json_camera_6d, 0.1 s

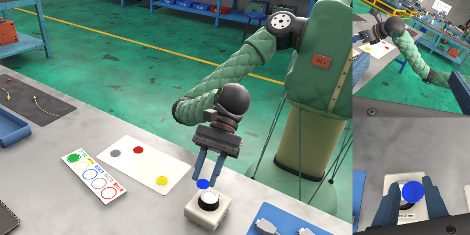R 66 145 677, -36 91 -21, -89 -28 36, 31. L 498 -46 654, -95 -15 29, 31 -68 67, 110. Camera 588, 4 -83 -55
{"right": {"position": [0.066, 0.145, 0.677], "rotation": [-0.267, -0.315, -0.911, -0.892, -0.277, 0.358], "gripper": 0.031}, "left": {"position": [0.498, -0.046, 0.654], "rotation": [-0.095, -0.720, -0.687, 0.307, -0.678, 0.668], "gripper": 0.110}}

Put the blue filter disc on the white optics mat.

{"right": {"position": [0.032, 0.121, 0.708], "rotation": [-0.302, -0.327, -0.896, -0.862, -0.307, 0.403], "gripper": 0.025}, "left": {"position": [0.498, -0.046, 0.654], "rotation": [-0.095, -0.721, -0.686, 0.306, -0.677, 0.669], "gripper": 0.110}}
